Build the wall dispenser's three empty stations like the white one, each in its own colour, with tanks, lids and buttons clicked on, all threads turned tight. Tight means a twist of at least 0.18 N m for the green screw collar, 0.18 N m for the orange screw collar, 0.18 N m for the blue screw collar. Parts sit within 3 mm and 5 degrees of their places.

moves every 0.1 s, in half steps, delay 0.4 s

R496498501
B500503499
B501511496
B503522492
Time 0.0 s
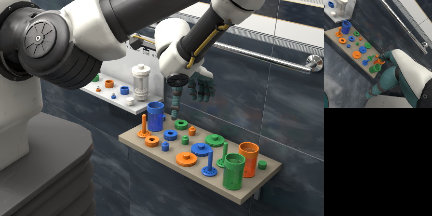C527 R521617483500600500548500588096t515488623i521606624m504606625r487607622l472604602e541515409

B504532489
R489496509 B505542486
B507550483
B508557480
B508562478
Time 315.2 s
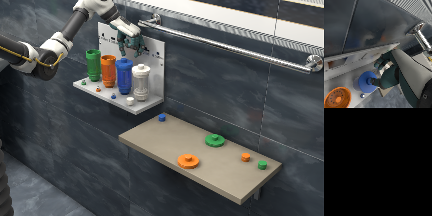C527 R476633617500600501600500494031t515523626i524568625m507568625r490540566l479539559e409622561

R518528415498508501500
R543536414498506501500
R554540416500506500500
R557540416500506500500
R557542416
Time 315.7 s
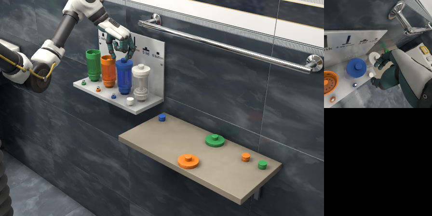C527 R469632602501600502599499487030t515524625i524569625m507569625r490540566l479539559e405631554

R557540416500504500500
R557540416500506500500
R558540415499506498500
R557540416499506498500
R557542416500506500500
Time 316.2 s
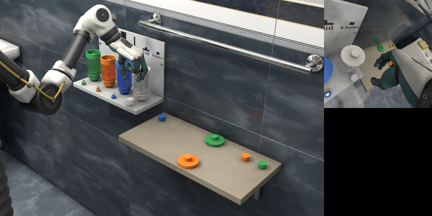C527 R482643581500600501598500482030t515524625i524569625m507569625r490540566l479539559e418639532

R559540417500506500500
R562536420500506500500
R565534420500506500500
R566532422500506500500
R569534422499508498500
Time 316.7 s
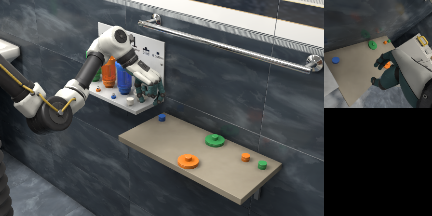C527 R495653563500600501598500478030t515524625i524569625m507569625r490540566l479539559e431638504

R570532424499508498500
R568532425500508500500
R557524436
R542518450499504498500
R521508474
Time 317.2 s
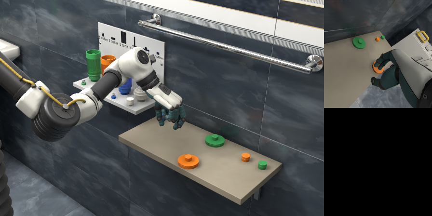C527 R512663542500600501596500473030t515524625i524569625m507569625r490540566l479539559e441625482

R505502491
hold
hold
hold
hold
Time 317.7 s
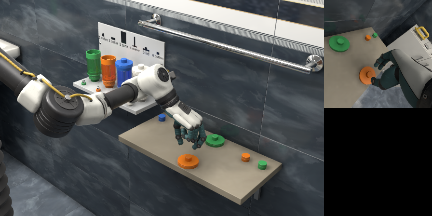C527 R527670526500600500595500468030t515524625i524569625m507569625r490540566l479539559e444618476

R498496501
hold
R497496502
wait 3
R498514501
R500532500
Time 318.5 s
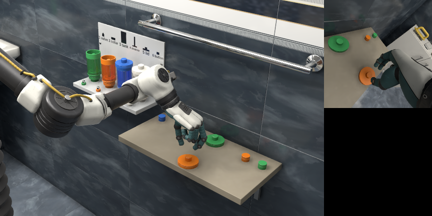C527 R527670527500600500595500468030t515524625i524569625m507569625r490540566l479539559e444619477

R497546500
R497544500
R497534500
R498518501
hold
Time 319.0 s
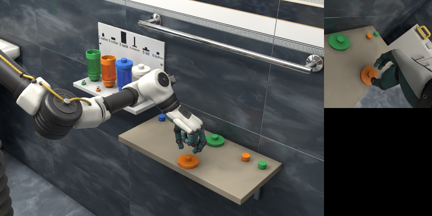C527 R527674527500600500595500468030t515524625i524569625m507569625r490540566l479539559e443621478

R497498500
hold
Rt500506500i500495500m500495500
R498498501
Rt500506500i500494500m500495500
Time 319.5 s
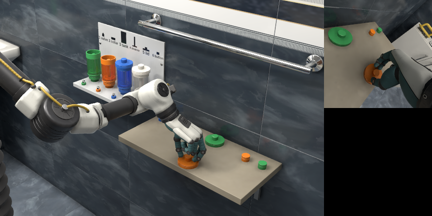C527 R527681527500600500595500468030t515524625i524569625m507569625r490540566l479539559e440626482

Rt500505500i500494500m500495500
Rt500501500i500499500m500499500
Rt500506498i499498499m500497499r500500499
Rt501512496i499496498m499495497r500500497l500500497
Rt501515495i499494498m499493497l501500497
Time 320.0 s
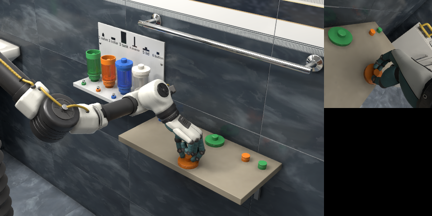C527 R527682527500600500595500468019t515530625i524564626m507564626r490540566l479539559e440626482

Rt501513496r500500497
Ri499493498m500493497r500500497l501501498
Rl501500498
Rt500512496i499494498r500500497l500500498
Rr500500497l500500498
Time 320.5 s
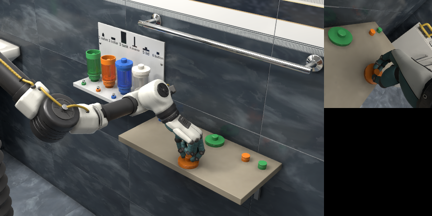C527 R527682527500600500595500468015t516533624i524562625m506563625r490540563l479539557e440626482

R497494500
R492480509r500501498l500501498
R484464522500496500500
R470456543500492500500
R459458562500490500500r499501498l500501499
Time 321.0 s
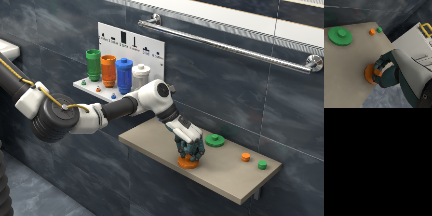C527 R527682527500600500595500468014t515533624i524561625m506563625r490540559l479540554e440626482

R450464576500488500500
R448468580500488500500
R454474571501488502500r500502499
R465480552501492502500
R481488527500496500500
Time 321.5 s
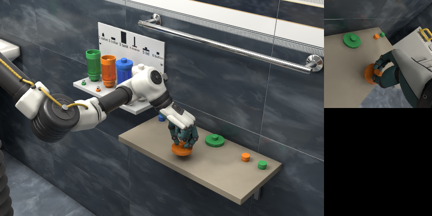C527 R522675534500600500596500472014t515533624i524561625m506563625r490541557l479541552e440627483

R492492509500498500500
hold
hold
hold
B498498503
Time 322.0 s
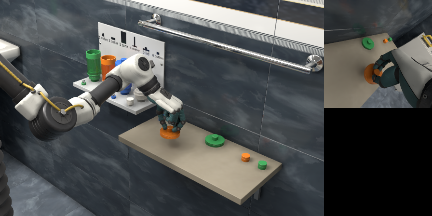C527 R512670549500600500598500480014t515533624i524561625m506563625r490543556l478542551e436633492

B494493514
B488486528
B482479540
R501498494 B478474547
B476471552
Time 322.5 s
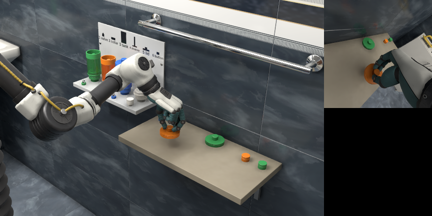C527 R512669550500600500598500481014t515533624i524561625m506563625r490543556l478542551e436633492

B477472552
B480476545
B484481537
B490488523
B496495509
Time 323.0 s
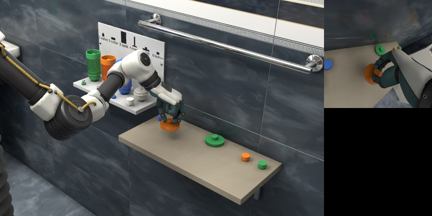C527 R512670563500600501600500498014t515533624i524561625m506563625r490543556l478542551e446633493

hold
hold
hold
hold
hold
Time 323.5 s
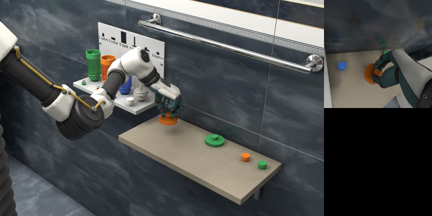C527 R511669571500600500600500507014t515533624i524561625m506563625r490543556l478542551e452633496

hold
hold
hold
hold
hold
